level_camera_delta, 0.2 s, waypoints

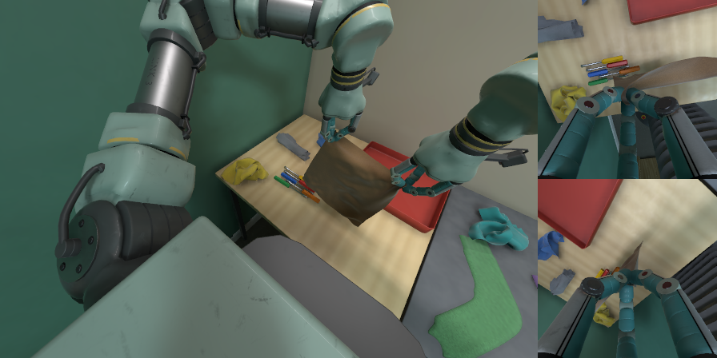R 313 319 249, 7 97 21, -62 21 -75, 0, tips 0 -1 147, 3 9 147, -13 6 144. L 171 294 391, 15 97 17, 90 -7 -43, 0, tips 0 6 148, 8 -6 149, -6 -3 148. Base. Camera 591, 0 77 64, 100 0 0

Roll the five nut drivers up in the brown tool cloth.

R493500462493505502502t500511494i488486491m507498497 L492500461495501505504t500487493i482512489m515508490 B500500500
